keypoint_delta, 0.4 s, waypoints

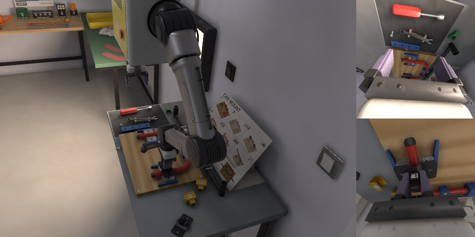R 1 903 907, 0 100 0, -35 0 94, 22. L -182 770 1384, 5 99 -13, 94 0 35, 94. Base. Camera 993, 3 58 81, 100 -6 0

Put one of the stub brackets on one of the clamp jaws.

R500509500493499520508499479 B500500500
